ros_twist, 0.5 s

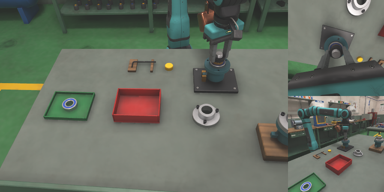R 476 150 118, 1 0 -100, 52 -85 1, 40. Camera 1178 55 662, -67 -16 -73, -16 98 -7

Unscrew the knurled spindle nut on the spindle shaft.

twist: {linear: {x: 0.000, y: 0.001, z: 0.002}, angular: {x: -0.01, y: 0.01, z: 1.02}}
gripper: {position: 0.030}
